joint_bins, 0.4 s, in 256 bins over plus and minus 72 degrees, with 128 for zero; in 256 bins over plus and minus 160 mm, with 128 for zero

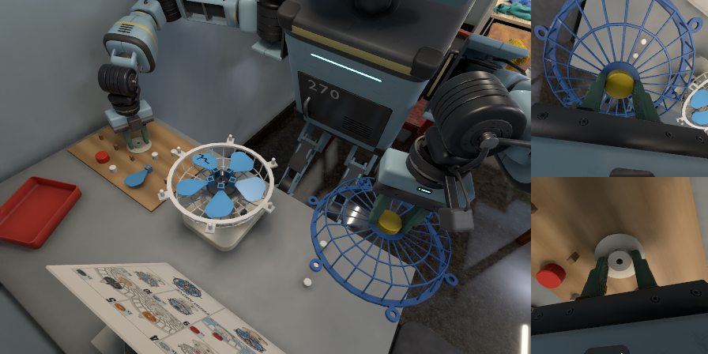R joints 112 80 -103 105 -97 72 -45, 429 -472 24, 0 -1 -100, -95 32 0, 36. L joints 142 50 -96 114 109 -95 78, 448 222 271, 0 -1 -100, 24 -97 1, 38. Torso joints 381. Base. Camera 789 164 644, -59 -31 -75, -55 83 10

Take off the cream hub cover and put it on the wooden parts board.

129 129 129 129 128 129 128 102 128 128 128 128 128 128 128 0 128 128 128 128
